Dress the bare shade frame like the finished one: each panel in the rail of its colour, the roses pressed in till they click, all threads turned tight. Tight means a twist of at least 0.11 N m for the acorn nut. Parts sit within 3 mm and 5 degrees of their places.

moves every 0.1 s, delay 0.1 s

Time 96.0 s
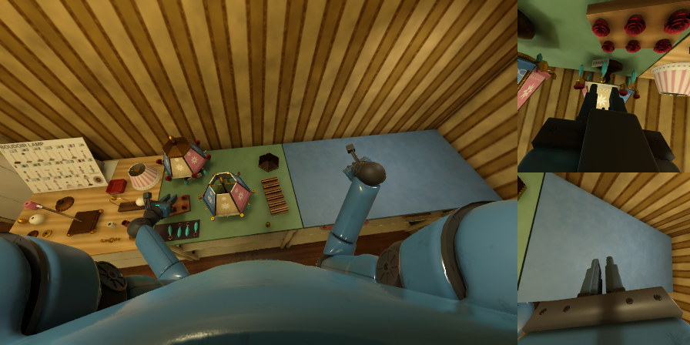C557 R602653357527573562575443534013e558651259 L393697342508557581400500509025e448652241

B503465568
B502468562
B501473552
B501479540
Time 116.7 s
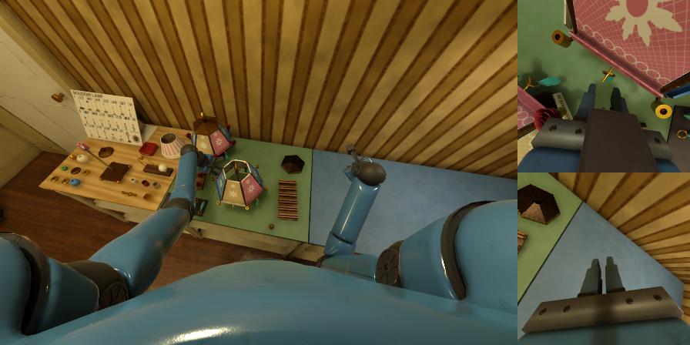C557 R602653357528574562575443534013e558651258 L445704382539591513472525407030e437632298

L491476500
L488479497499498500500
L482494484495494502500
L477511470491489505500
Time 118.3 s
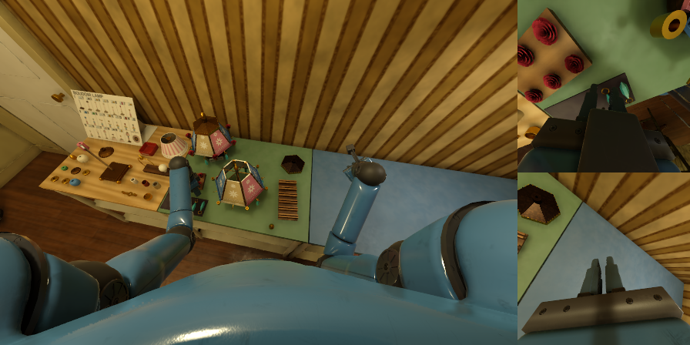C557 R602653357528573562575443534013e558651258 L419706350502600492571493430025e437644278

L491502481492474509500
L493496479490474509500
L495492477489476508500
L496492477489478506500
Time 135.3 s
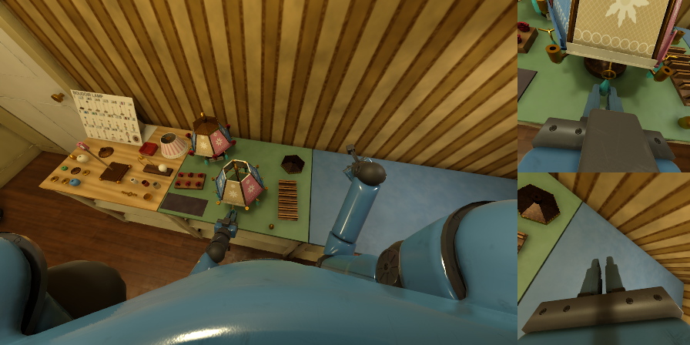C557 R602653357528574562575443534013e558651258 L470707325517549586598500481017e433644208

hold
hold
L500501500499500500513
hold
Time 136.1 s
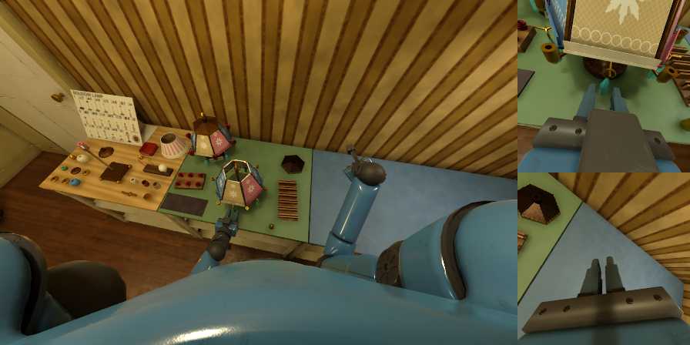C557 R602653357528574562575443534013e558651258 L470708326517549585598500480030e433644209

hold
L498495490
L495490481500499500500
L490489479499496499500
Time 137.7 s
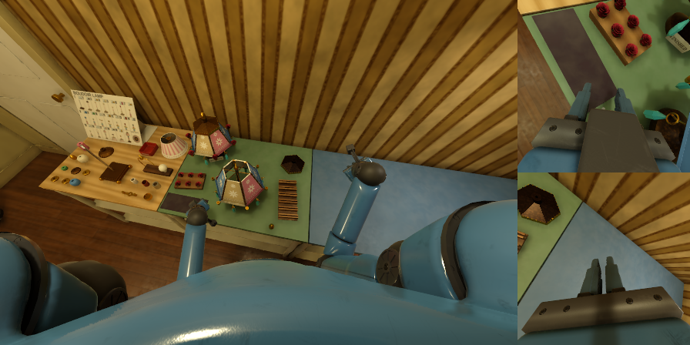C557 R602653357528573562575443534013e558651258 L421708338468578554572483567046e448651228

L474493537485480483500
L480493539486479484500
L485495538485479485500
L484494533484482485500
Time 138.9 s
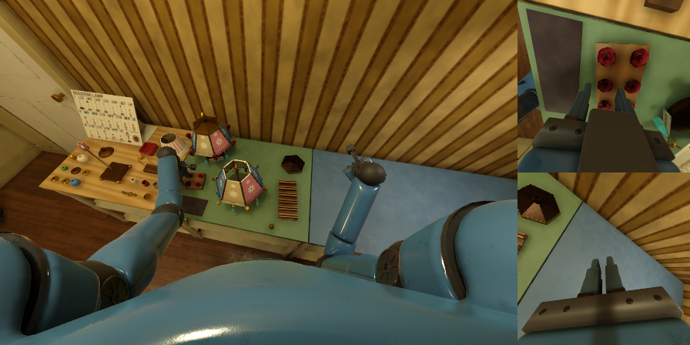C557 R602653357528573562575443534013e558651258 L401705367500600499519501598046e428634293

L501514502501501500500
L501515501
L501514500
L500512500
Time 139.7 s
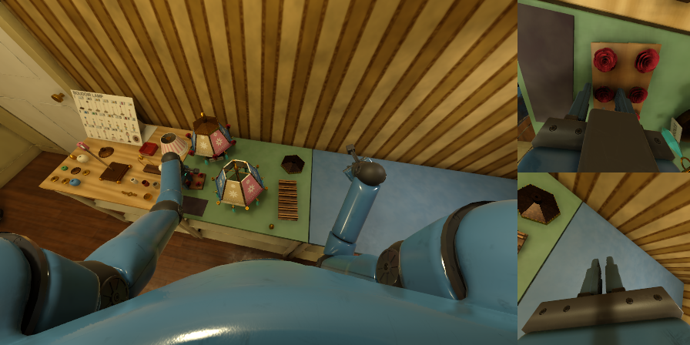C557 R602653357528574562575443534013e558651258 L402714368500600500520500598046e428632295

L500499500500500500477
hold
hold
hold
hold
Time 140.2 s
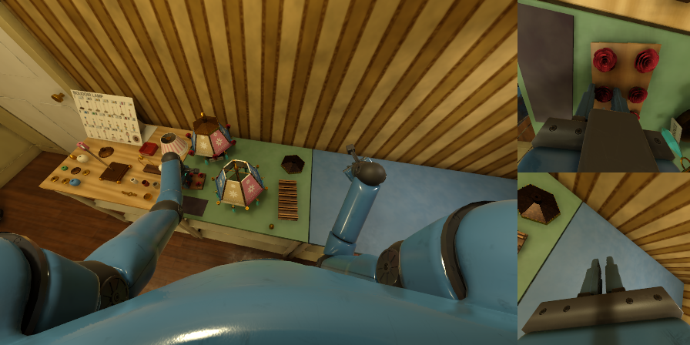C557 R602653357528574562575443534013e558651258 L402714368500600500520500598031e428632296

hold
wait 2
L500490500
L502480500500499500500
L512475504500497500500
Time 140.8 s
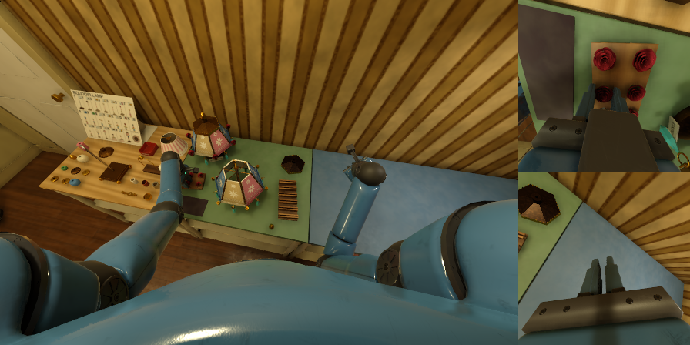C557 R602653357528574562575443534013e558651258 L402711368500600500520500598031e428633295

L524474508500495500500
L537477510499492500500
L545481512498490500500
L548483512498490500500
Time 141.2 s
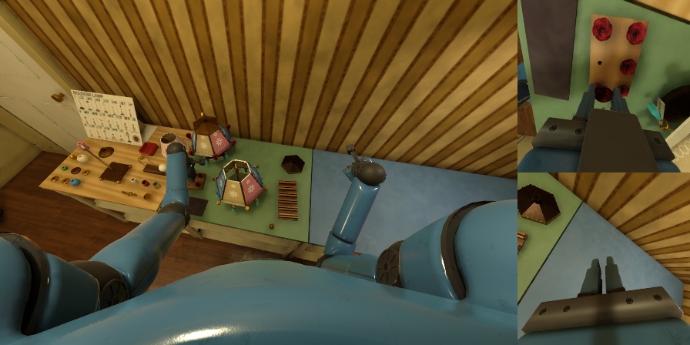C557 R602653357528573562575443534013e558651258 L414701371499600500510500600031e433634294

L548482510499489500500
L547481508500489500500
L545479509500488500500
L542476516500487500500
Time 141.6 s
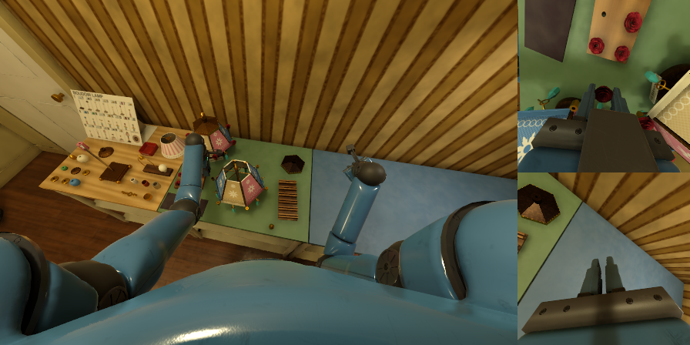C557 R602653357528574562575443534013e558651258 L435693376499600498493502600031e441634297

L539475523501486501500
L537477528502485501500
L537480529503486500500
L542483523502487499500
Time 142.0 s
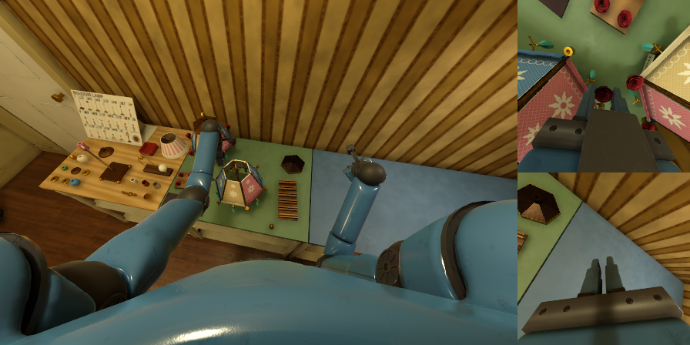C557 R602653357528574562575443534013e558651258 L452683386498600500472499596031e449627305

L547486515502487499500
L550490505502488499500
L551493498501489499500
L551497491500490499500
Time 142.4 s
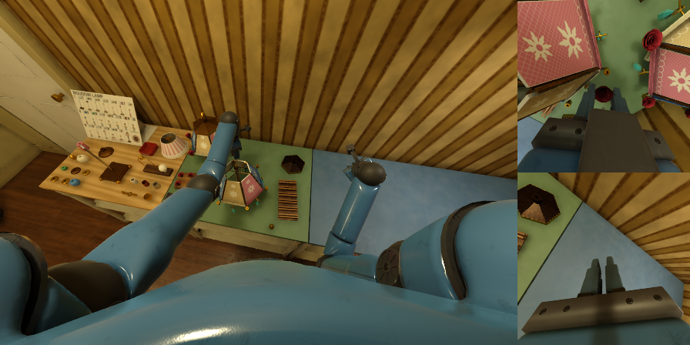C557 R602653357528574562575443534013e558651258 L470678392499600502456498590031e458619311

L549500486499490499500
L545506483499491499500
L539510482499492500500
L526514486499494500500
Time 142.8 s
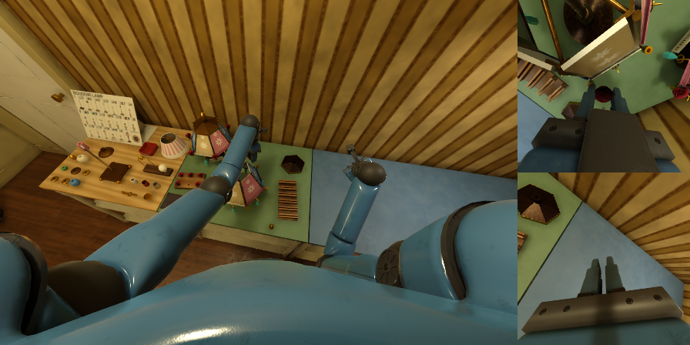C557 R602653357528574562575443534013e558651258 L494679385499600501442499581031e468618310

L514514493500496500500
L505509498
hold
L499500500
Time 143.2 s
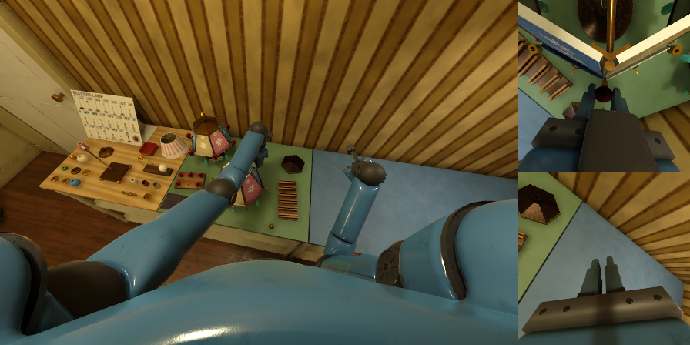C557 R602653357528574562575443534013e558651258 L500684383499600500437499578031e472619308

hold
hold
L500503501499500499500
L499507502
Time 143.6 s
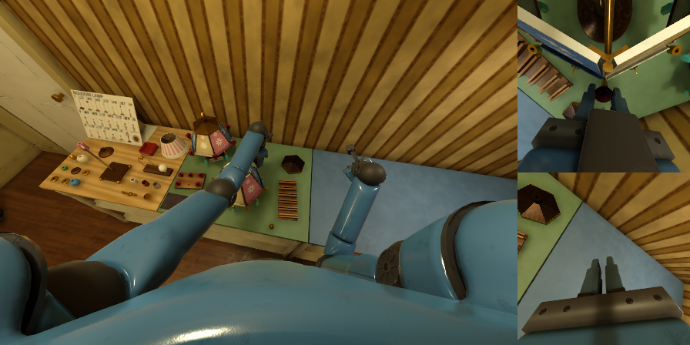C557 R602653357528574562575443534013e558651258 L499684383499600500438499578031e472619308

L499508502
L500507501
L500504500
hold
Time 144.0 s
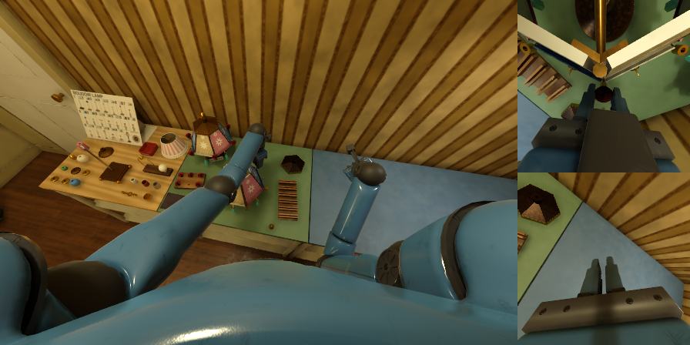C557 R602653357528574562575443534013e558651258 L499687383500600499438500578031e472617309

hold
L500503499
L500506499
L499507500
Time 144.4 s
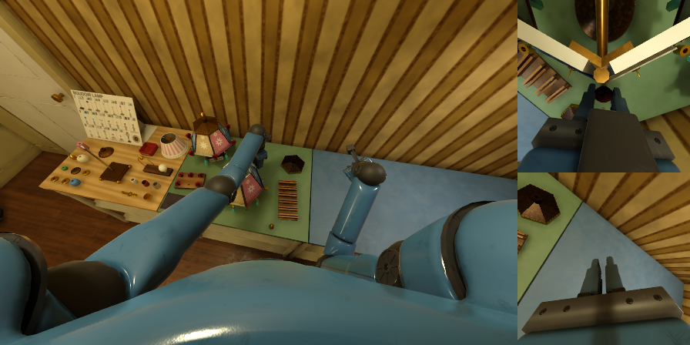C557 R602653357528574562575443534013e558651258 L499688383500600500438500578031e472617309

L499507500
hold
L499505499
hold
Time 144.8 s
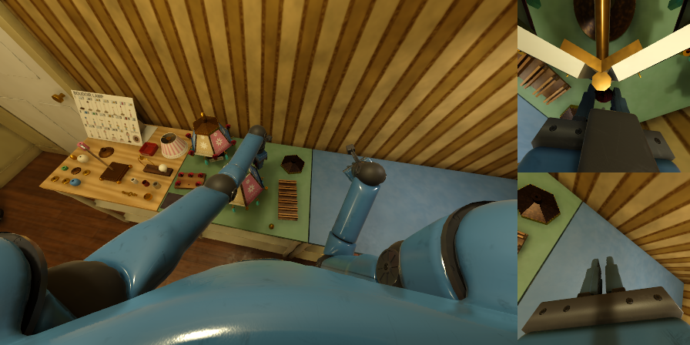C557 R602653357528573562575443534013e558651259 L499689384500600500438500578031e472616311

hold
L499502499
L499500499
hold
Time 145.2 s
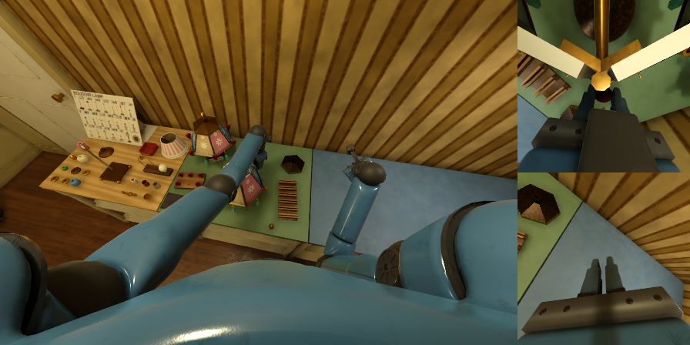C557 R602653357527574562575443534013e558651258 L499689384500600500438500578031e472616310

hold
hold
L499499499500500500510
hold
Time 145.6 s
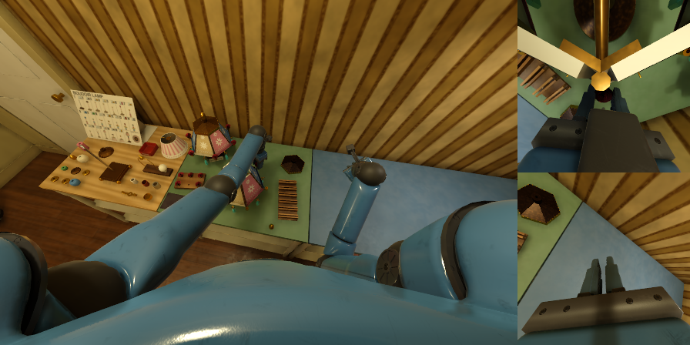C557 R602653357528574562575443534013e558651258 L499689384500600500438500578031e472617310

hold
hold
hold
hold
hold
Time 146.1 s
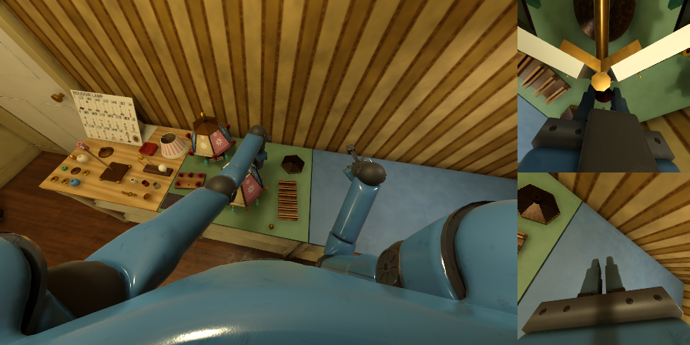C557 R602653357527574562575443534013e558651258 L499689383500600500438500578031e472617309

hold
hold
hold
L500500500
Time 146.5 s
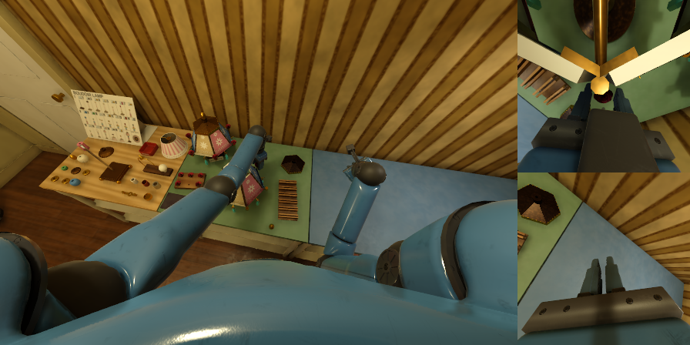C557 R602653357528573562575443534013e558651258 L499689383500600500438500578041e472617310

hold
hold
hold
hold
L500488500
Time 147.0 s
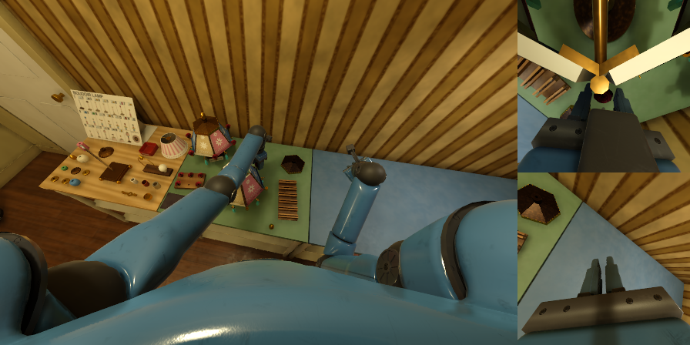C557 R602653357528574562575443534013e558651258 L499689383500600500438500578041e472617309

L499478501500501500500
L493473506502508499500
L485474512504516498500
L476480517506524497500
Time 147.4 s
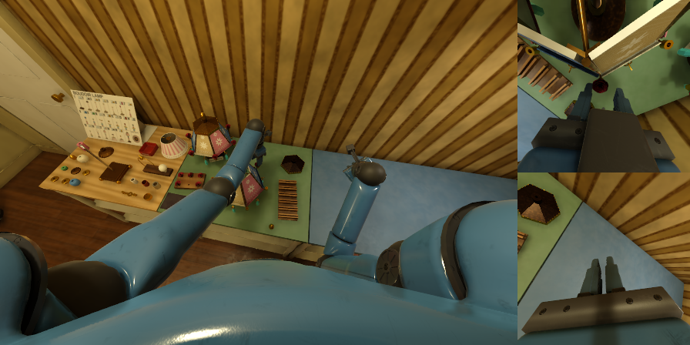C557 R602653357527574562575443534013e558651258 L497680385501600502445499583041e470618309

L471486518506528498500
L468491517506530499500
L468495514505531499505
L469499510504531500500
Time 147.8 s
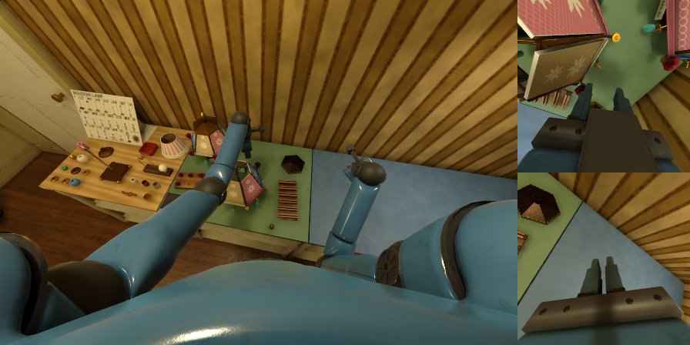C557 R602653357528574562575443534013e558651258 L484674393507599509484492598041e464620309

L469502506502531500500
L469506500500531500500
L469509497499531500500
L469511493498532500500
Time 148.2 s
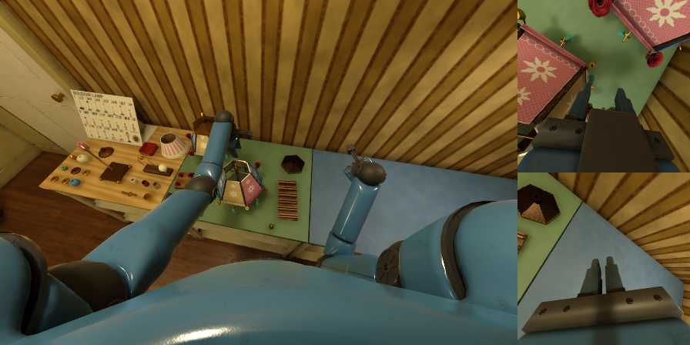C557 R602653357527574562575443534013e558651258 L471676394511599507530490595046e456620311

L470511490497532499500
L471512488497531499500
L472512487498531499500
L471511487499531500500
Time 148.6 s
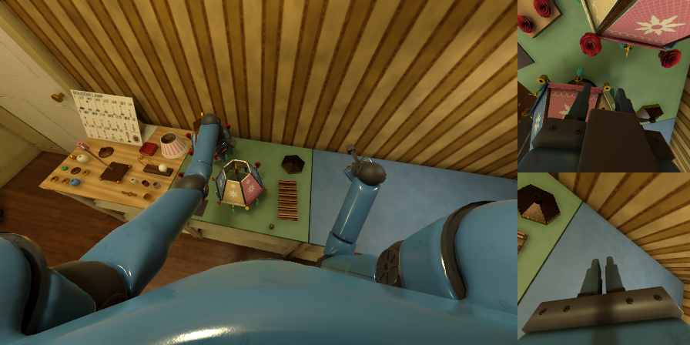C557 R602653357528574562575443534013e558651258 L457681390514599497571492570046e449620312

L470510487500531500500
L470509487500531500500
L470508489501531501500
L470508490502532501500
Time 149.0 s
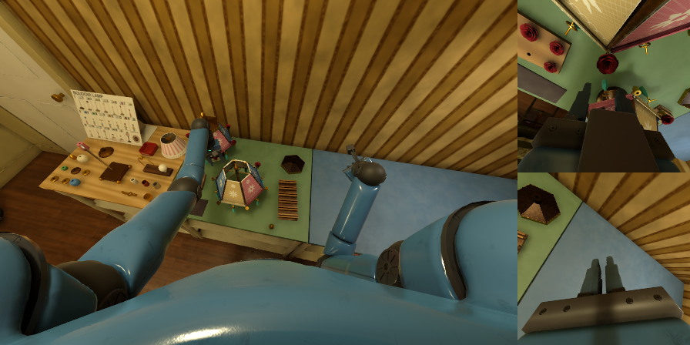C557 R602653357528574562575443534013e558651258 L444686385511599491595492530046e443621310

L469508490502531501500
L469508490502531501500
L469508491502532501500
L469509492502532500500
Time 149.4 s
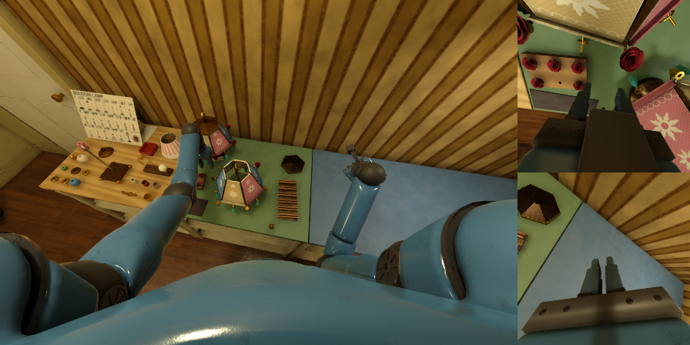C557 R602653357527574562575443534013e558651258 L431689380506599491598493483046e439624307

L469509493502531499500
L469509493502531499500
L469509493502531500500
L470509493503531499500
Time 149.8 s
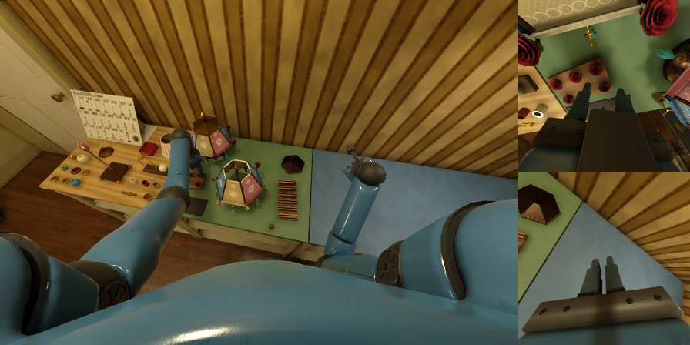C557 R602653357528574562575443534013e558651258 L417694377503600492579493439046e434626305

L470508493503531499500
L470507492503531499500
L470507492502531499500
L471506492503532499500
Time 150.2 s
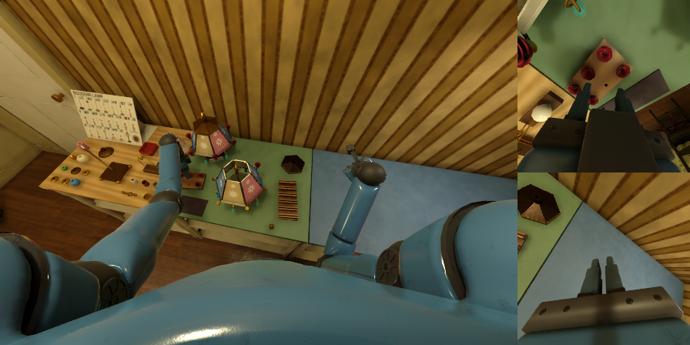C557 R602653357527574562575443534013e558651258 L405697374501600495548495412046e428627302

L472506491503531500500
L473508490503530500500
L475510491502528500500
L482513493502521500500
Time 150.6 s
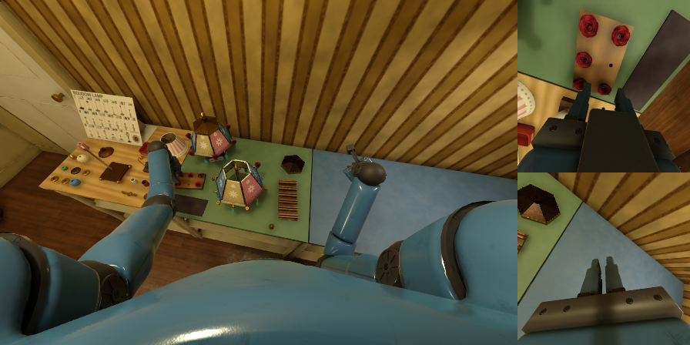C557 R602653357527574562575443534013e558651258 L391701370501600499498499400046e423628298

L489513496501513501500
L495509498500506501500
hold
hold
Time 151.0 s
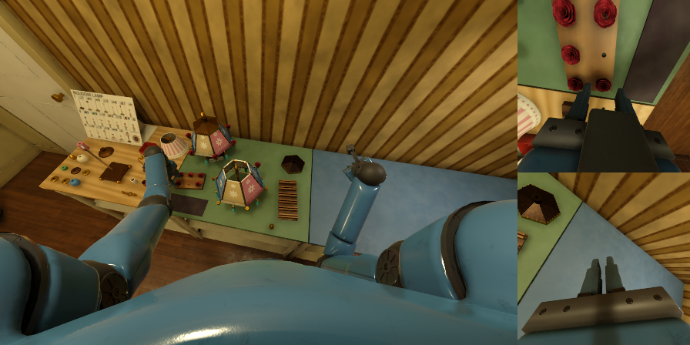C557 R602653357528574562575443534013e558651258 L387705368500600500481500402046e421628298

L500499499
hold
L500501500
L500507501
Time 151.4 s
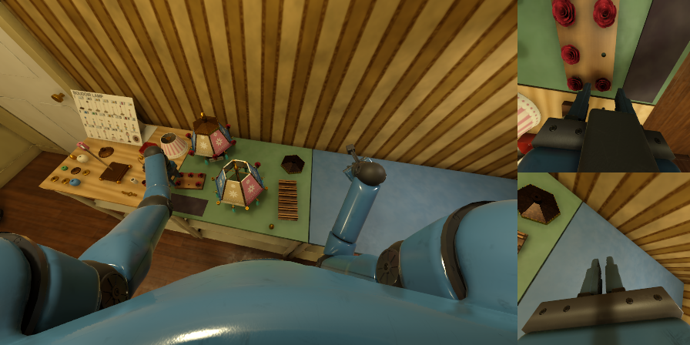C557 R602653357528574562575443534013e558651258 L387705368500600500481500402046e421628298

L501513501501500500500
L501514501
L500513500
L500512500
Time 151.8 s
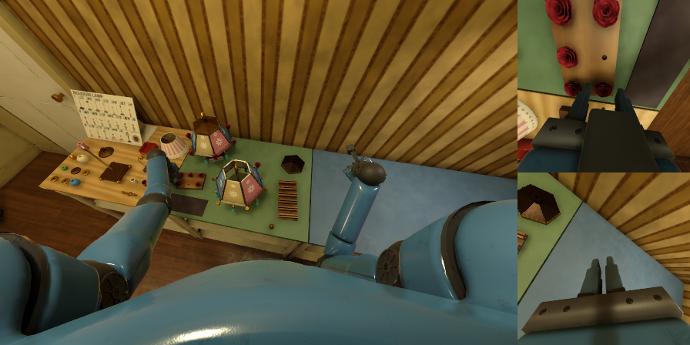C557 R602653357528574562575443534013e558651258 L387711368500600500481500402046e420627299

L500511499
L500505500
hold
L500500500
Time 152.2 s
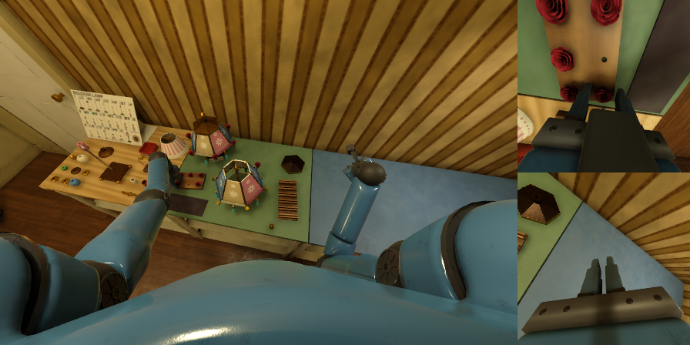C557 R602653357528574562575443534013e558651258 L387714368500600501481501402046e419624301

L500500500500500500476
hold
hold
hold
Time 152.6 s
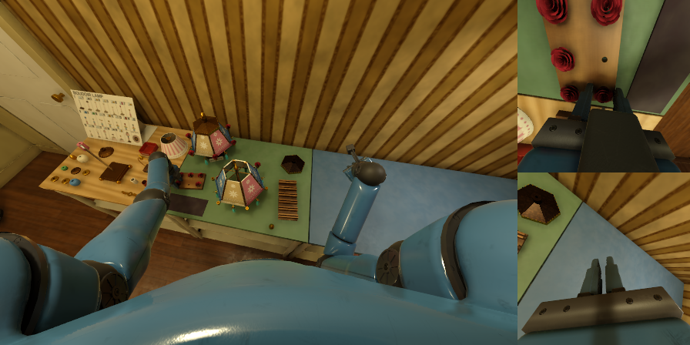C557 R602653357528574562575443534013e558651258 L387714368500600501481501402033e419624302

hold
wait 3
L500490500
L502480500
L511475502500503499500
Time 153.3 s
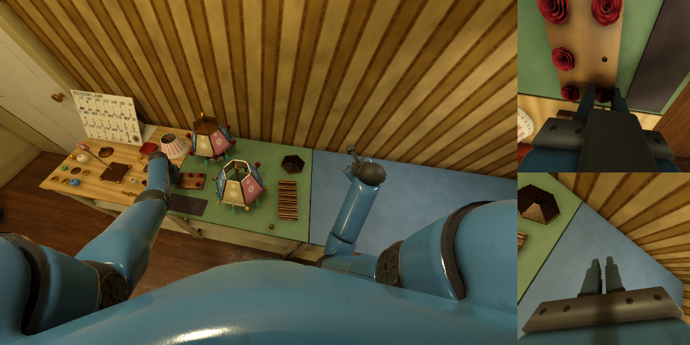C557 R602653357528574562575443534013e558651258 L387713368500600501481501402031e419625301

L522474505500507499500
L534478510500510499500
L544484514500513499500
L547487516500515499500
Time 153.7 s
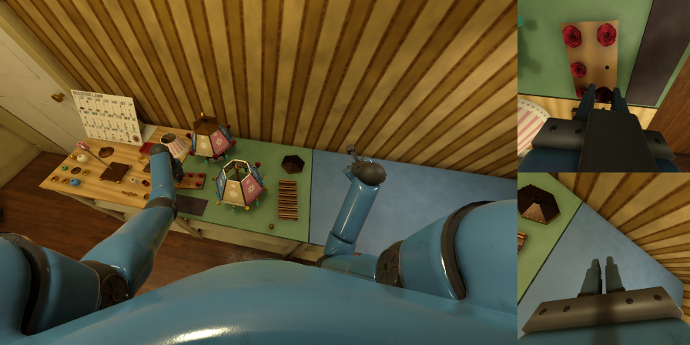C557 R602653357528573562575443534013e558651259 L396702371501600501472501404031e425630297

L547487515500515499500
L546485512501515499500
L546482509501515499500
L547481505501515500500
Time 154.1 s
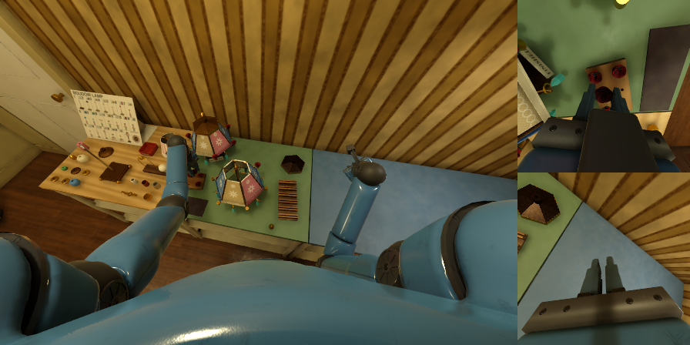C557 R602653357528574562575443534013e558651258 L417696377502600501451502413031e434631299

L547480504502516500500
L547480504503517499500
L546481506503518499500
L545483512501518499500
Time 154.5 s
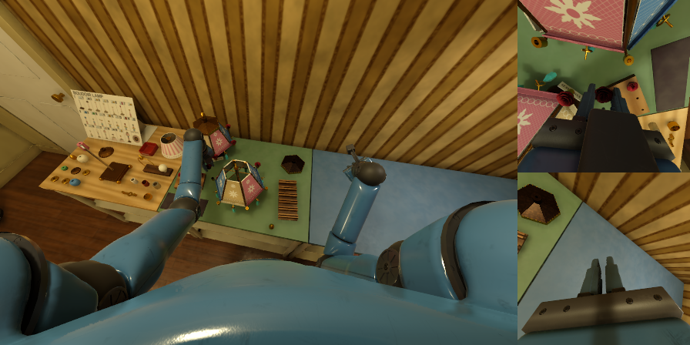C557 R602653357528574562575443534013e558651258 L437687380503600504431505428031e442633298

L544485517499516500500
L541489520498513502500
L537495519498510502500
L526503513498506502500
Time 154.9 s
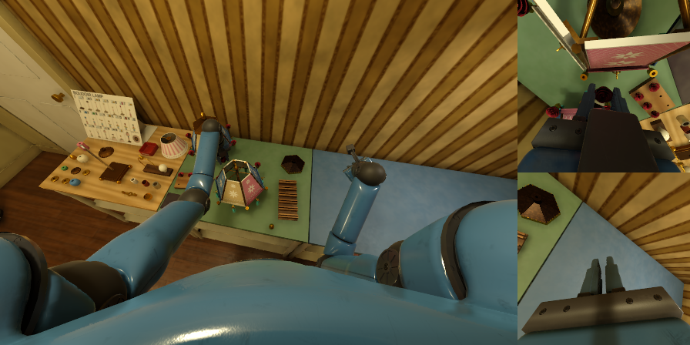C557 R602653357528573562575443534013e558651258 L457681386502600503416503446031e451627305

L515509507499503501500
hold
L501501500
hold
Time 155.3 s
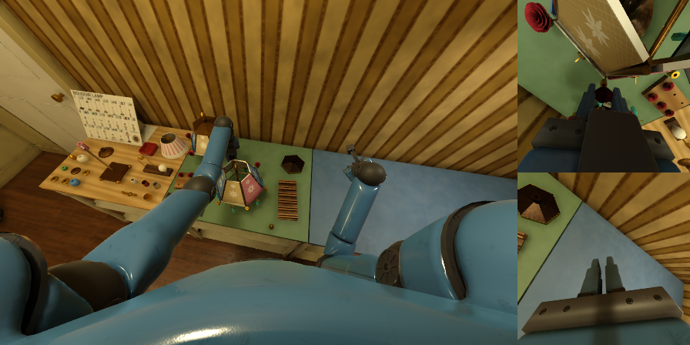C557 R602653357528574562575443534013e558651258 L465683390501600500412501452031e455620311

hold
L501505500500500501500
L501509500
L501509499
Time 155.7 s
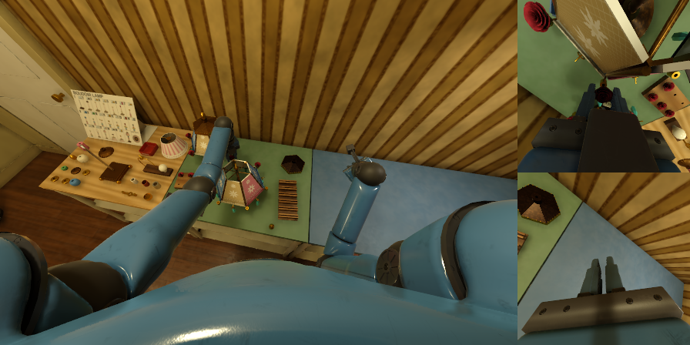C557 R602653357528573562575443534013e558651258 L465684390500600501412501452031e455620311

L500506499
L499504499
hold
hold
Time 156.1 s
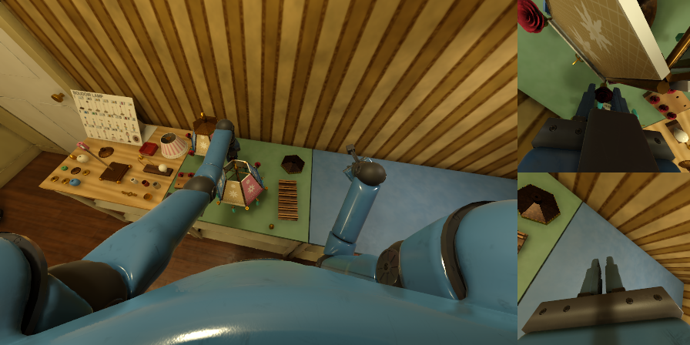C557 R602653357528574562575443534013e558651258 L465687390500600500412500452031e455620311

hold
L501503500
L501506500
L500507500
L500507500
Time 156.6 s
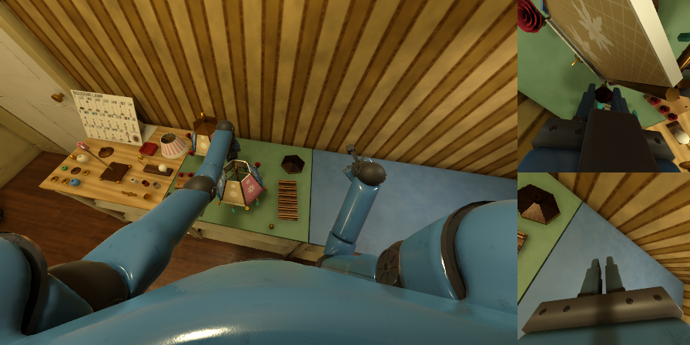C557 R602653357528574562575443534013e558651258 L465689390500600500412500452031e455620311

hold
hold
hold
hold
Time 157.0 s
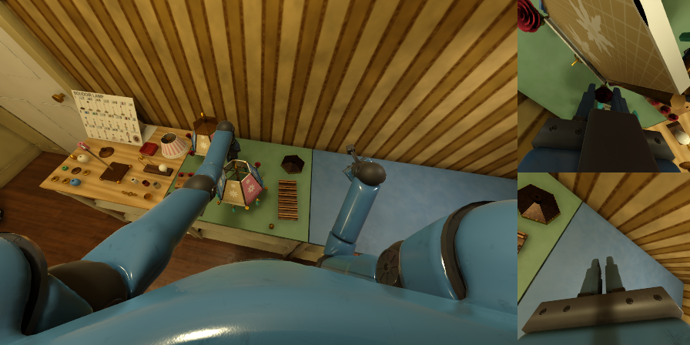C557 R602653358528573562575443534013e558651259 L465689391500600501412500452031e455619312

L500503499
L500500500
hold
hold
